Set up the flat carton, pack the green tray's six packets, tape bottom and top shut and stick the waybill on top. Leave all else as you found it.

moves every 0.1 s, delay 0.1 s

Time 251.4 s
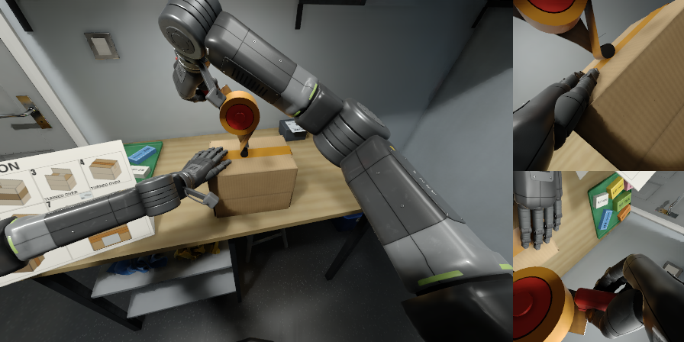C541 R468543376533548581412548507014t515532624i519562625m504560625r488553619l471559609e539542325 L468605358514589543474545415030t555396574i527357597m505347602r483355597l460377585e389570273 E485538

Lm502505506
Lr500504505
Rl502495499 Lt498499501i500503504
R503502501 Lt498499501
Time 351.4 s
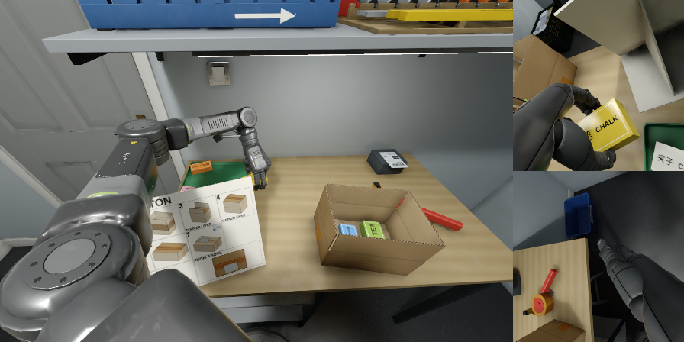C542 R678581248459538583569572501030t555604574i527644597m504653602r482645597l460622585e619584176 L499624375495600507447491584051t515485624i524419626m506418625r490458556l478458551e435563344 E537542

L553471491500489499500e529489507
L553470490500489500500
L553470490501489500500
L552470491501489499500
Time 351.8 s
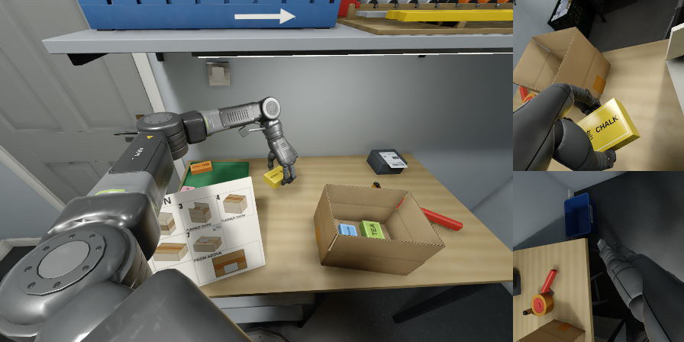C542 R678582248459538583569572501030t555604574i527644597m504653602r482645597l460622585e619584176 L523613371494600506432491573051t515485624i524419626m506418625r490458556l478458551e450559348 E537542

L551470491500489499500
L550472489500488499500e536486501
L550475486500487500500e533485498
L548482480501486500500e528488497
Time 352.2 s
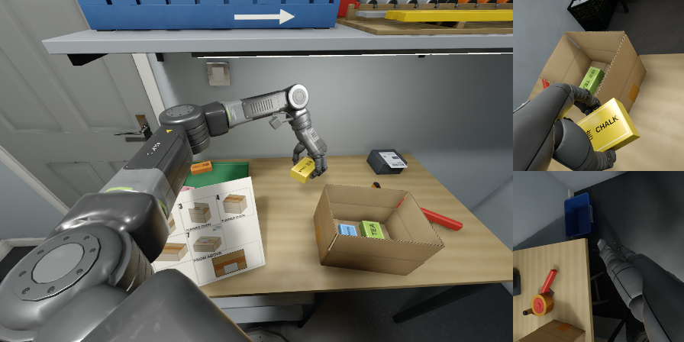C542 R678582248459538583569572501030t555604574i527644597m504653602r482645597l460622585e619584176 L544602367493600505422491562051t515485624i524419626m506418625r490458556l478458551e463554348 E537542

L545490473500485499500e523493497
L543496466500483499500e519493497
L541501461500481499500
L540506457501480500500
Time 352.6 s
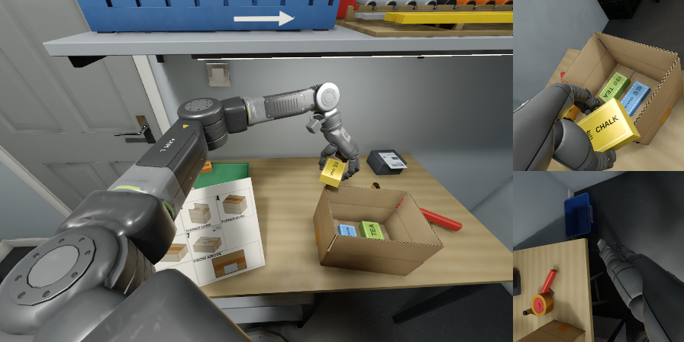C542 R678582248459538583569572501030t555604574i527644597m504653602r482645597l460622585e618585176 L560599358492600504412491546051t514485624i524419626m506418625r490458556l478458551e470552347 E537542

L540506456500480499500
L536512460500482499500
L528520468500486499500e524498493
L517531479500491499500
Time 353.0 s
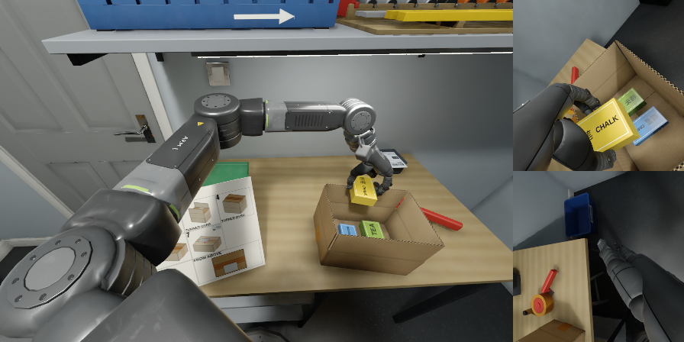C542 R678582248459538583569572501030t555604574i527644597m504653602r482645597l460622585e619584176 L576602341491600502403491521051t515485624i524419626m506418625r490458556l478458551e479550345 E537542

L507542491500495499500
L500550498
L498553501e506527497
L498552500e507526496
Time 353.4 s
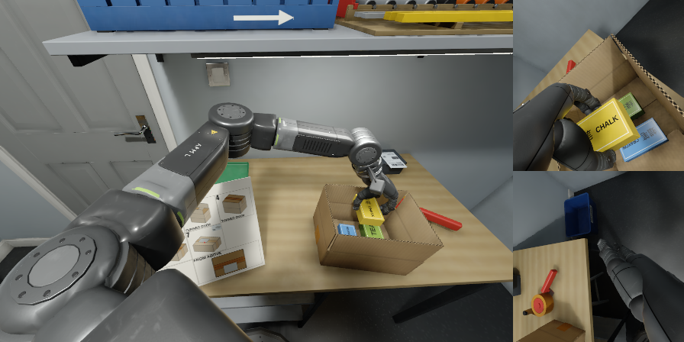C542 R678582249459538583569572501030t555604574i527644597m504653602r482645597l460622585e618585176 L581618336491600501401491513051t515485624i524419626m506418625r490458556l478458551e484556344 E537542

L499552499e509528494
L499546499e507526494
L498537500
L498528500
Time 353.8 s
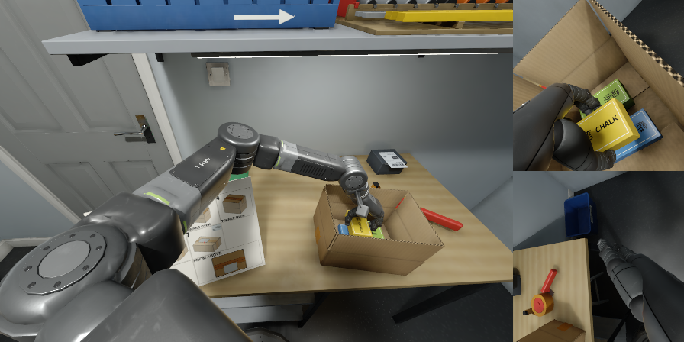C542 R678582248459538583569572501030t555604574i527644597m504653602r482645597l460622585e618585176 L581640336491600501401491513051t515485624i524419626m506418625r490458556l478458551e487568341 E537542

L498522500
L499516500
L499508500
hold
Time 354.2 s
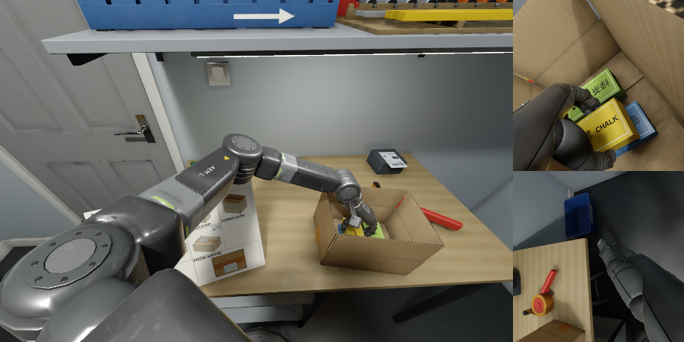C542 R678582248459538583569572501030t555604574i527644597m504653602r482645597l460622585e619584176 L581649336492600501401492513051t515485624i524419626m506418625r490458556l478458551e488573340 E537542

hold
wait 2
L498498500
L497497500
hold
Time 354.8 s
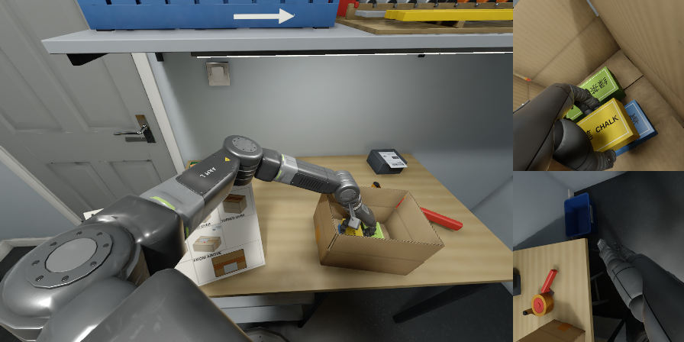C542 R678582249459538583569572501030t555604574i527644597m504653602r482645597l460622585e618584176 L581649336492600501401492513051t515485624i524419626m506418625r490458556l478458551e488572340 E537542

L498498500
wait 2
Lt501491499i500506499m500504499
Lt501500500i500501500m500501500
Lt500501500i500499500m500499500
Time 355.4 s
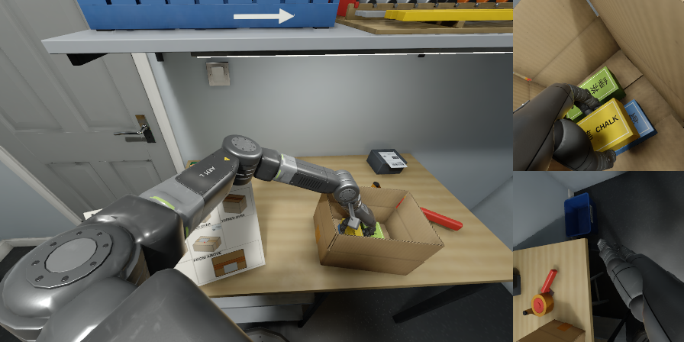C542 R678582249459538583569572501030t555604574i527644597m504653602r482645597l460622585e618584176 L581649336492600501401492513052t515486624i524419625m506418625r490458556l478458551e487572340 E537542

Lt500501500i500498500m500498500
Lt500501500i500497500m500497500
Lt500502500i500497500m500497500
Lt500506500i500496500m500496500r500500503l500501503
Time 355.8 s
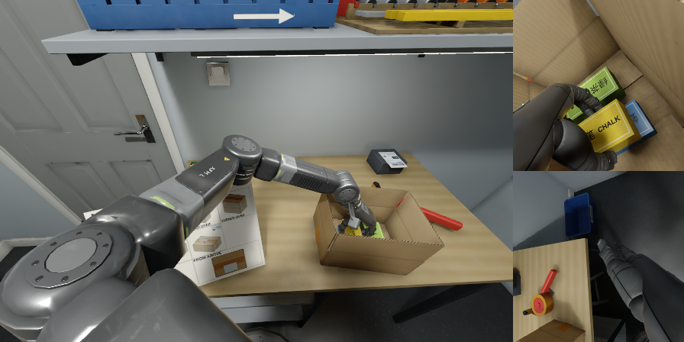C542 R678582249459538583569572501030t555604574i527644597m504653602r482645597l460622585e619584176 L581649336492600501401492513056t515487624i524417625m506416625r490458556l478458551e487572340 E537542

Lt500505500i500498500m500498500r500501503
Lr500502507l501502506
Lr500501505
L499492500l500500503
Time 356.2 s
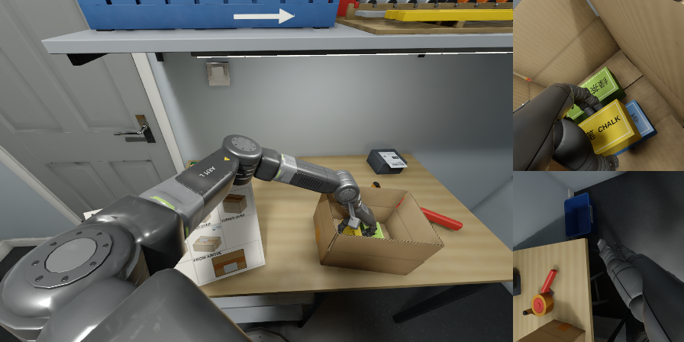C542 R678582249459538583569572501030t555604574i527644597m504653602r482645597l460622585e619584176 L581649336492600501401492513064t515492624i524414626m506413625r490459560l478460554e487572340 E537542

L499480500r500500502l500500502
L499464500r500500502l500500502
L498453499r500500502l501501502e496472507
L498444499r500500502e495467507
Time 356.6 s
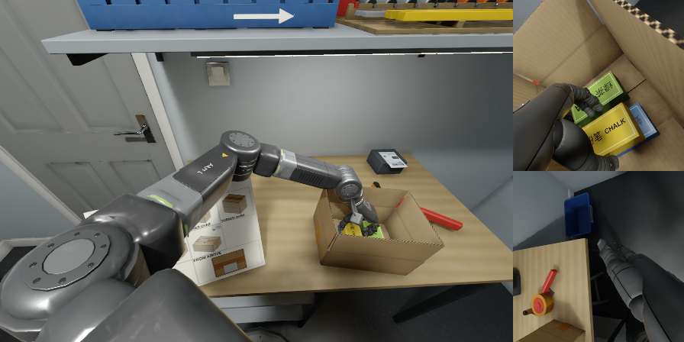C542 R678582249459538583569572501030t555604574i527644597m504653602r482645597l460622585e618584176 L581640336492600501401492513064t515493624i524414626m506413625r490460564l478461559e486566342 E537542

L498441500e497466505
L499438500
L499437500
L493445504500497501500
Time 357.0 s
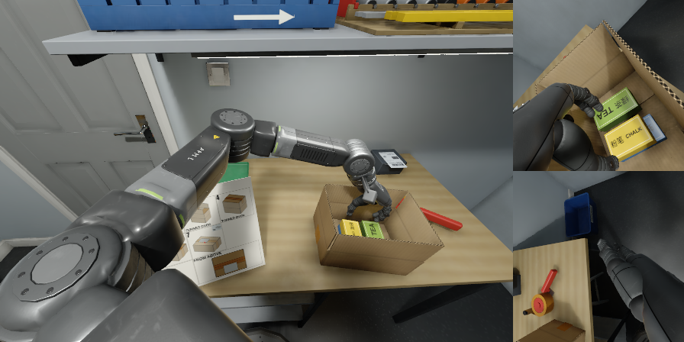C542 R678582249459538583569572501030t555604574i527644597m504653602r482645597l460622585e618585176 L581620336492600502401492513064t515493624i524414626m506413625r490460566l479461560e484556344 E537542

L484460514500493501500
L474479524499488500500e475483506
L465493534499483500500e466491508
L460501539500480500500e463494507
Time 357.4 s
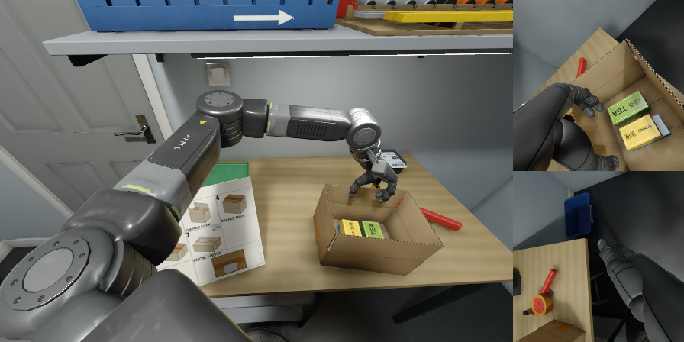C542 R678582249459538583569572501030t555604574i527644597m504653602r482645597l460622585e618584176 L574603342492600500400492501064t515493624i524414626m506413625r490460566l479461560e474546346 E537542

L459504541500479500500e464498506
L459507540500479500500e466500504
L459503540500479500500e466497502
L458506539500479500500
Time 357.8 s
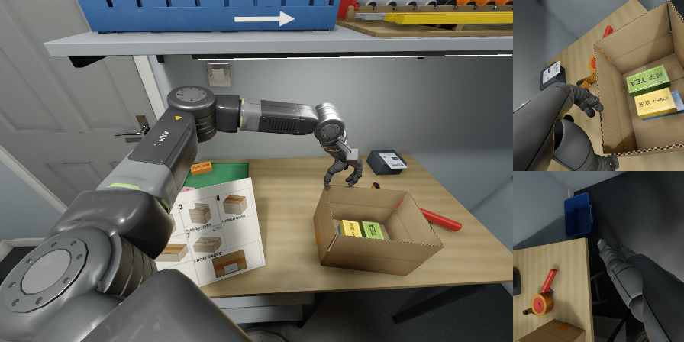C542 R678583248459538583569572501030t555604574i527644597m504653602r482645597l460622585e619585176 L559606358492600498404492473064t515493624i524414626m506413625r490460566l479461560e460547348 E537542

L457504539500480500500
L455505537500480500500
L452507536500480501500
L449508534500480501500e466500495
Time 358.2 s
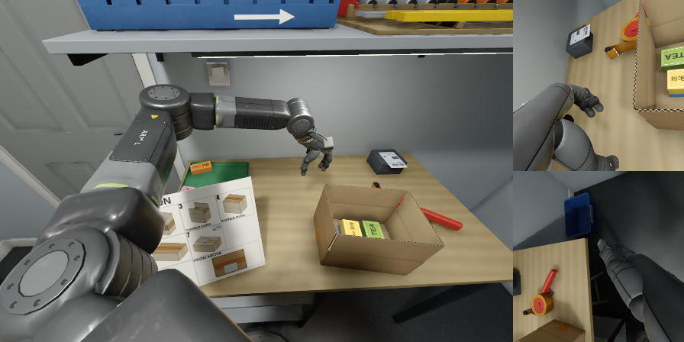C542 R678582248459538583569572501030t555604574i527644597m504653602r482645597l460622585e619584176 L544607372493600495413492451064t515493624i524414626m506413625r490460566l479461560e450546348 E537542

L448508533500481500500e467501494
L447508532501481500500e468502493
L447509532501481500500e469505492
L447509532500481500500e473504492
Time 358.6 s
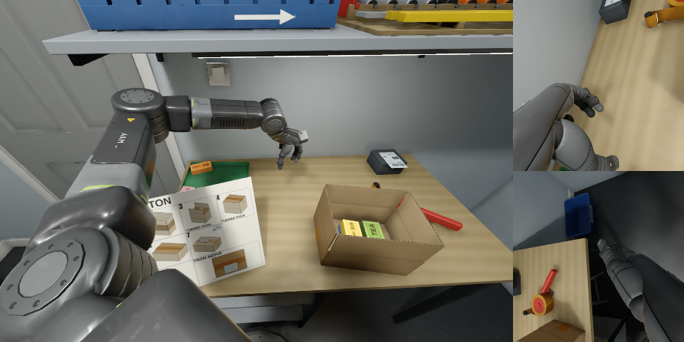C542 R678582248459538583569572501030t555604574i527644597m504653602r482645597l460622585e619584176 L525611385494600494430491429064t515493624i524414626m506413625r490460566l479461560e436547345 E537542

L447508532500481500500
L446508533500480500500
L446509532500480500500
L446509532500480500500
